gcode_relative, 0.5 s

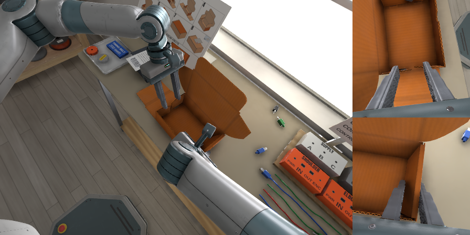R 617 -56 34, 56 -1 -83, -4 -100 -1, 26. L 643 146 77, 1 -34 -94, -100 4 -3, 50. Base. Camera 389 -88 601, 37 29 -88, 74 -67 9

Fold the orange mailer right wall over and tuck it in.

T1 G91 G1 X-0.4 Y-4.8 Z2.2 A-0.1 B0.0 C-0.1 S11.2
T2 G91 G1 X-0.1 Y-0.3 Z14.8 A0.0 B0.0 C0.0 S50.8
M100 (base) -0.1 0.0 0.0
